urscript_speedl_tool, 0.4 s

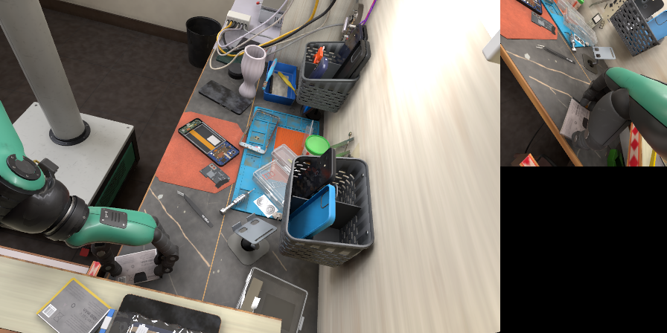R -111 593 203, 10 97 -24, 98 -5 20, 56, tips 21 18 153, 30 94 155, 6 95 154. Camera 617, 13 78 61, 99 -17 0

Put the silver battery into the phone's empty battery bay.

speedl(in_tool([0.001, 0.003, -0.015, 0.00, 0.00, 0.00]), a=5)
rq_move(171)
set_thumb([0.001, 0.013, 0.000])
set_index([0.001, -0.009, -0.001])
set_middle([0.000, -0.006, -0.001])
